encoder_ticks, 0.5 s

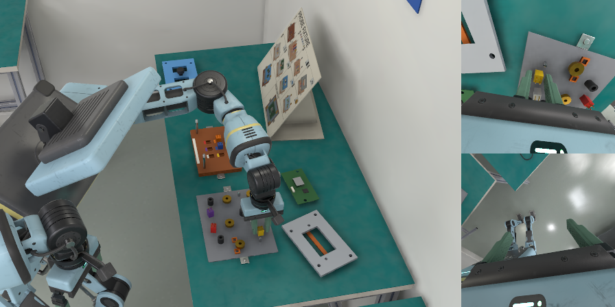R joints 29 131 36 121 142 -91 46, 328 -281 347, 0 0 -100, 0 -100 0, 110. L joints 128 37 -111 89 97 -74 -10, 569 223 30, 0 1 -100, -86 -50 -1, 26. Torso joints 361. Base. Camera 785 -789 1337, -21 68 -70, 96 29 0
2375,3544,2463,3424,3660,1010,2575,110,3507,2465,784,3056,3147,1204,1936,26,361,0,0,2048

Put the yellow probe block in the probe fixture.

2375,3544,2463,3424,3660,1010,2575,110,3500,2464,783,3055,3142,1210,1937,0,361,0,0,2048
